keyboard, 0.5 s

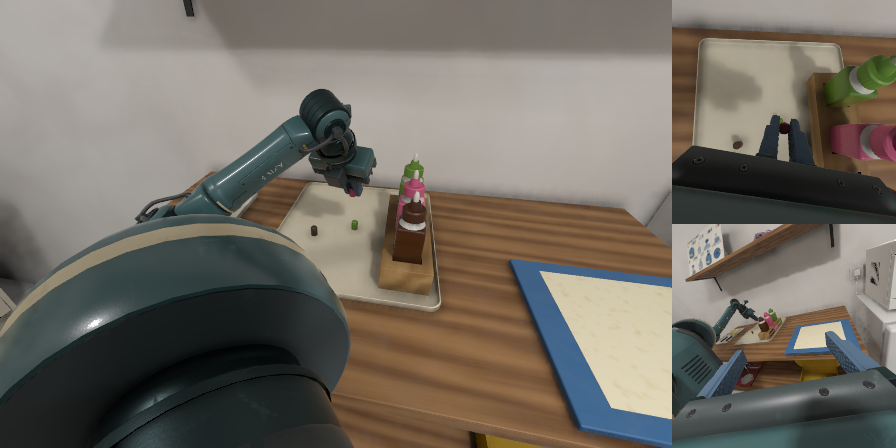R 404 138 -188, -12 7 99, 99 7 12, 110. L 36 287 563, 25 83 50, 89 0 -45, 14. Base. Head 61 34. Camera 404, 0 56 83, 100 0 0

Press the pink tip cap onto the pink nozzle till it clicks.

L> d69 r92 s47 e3 x13
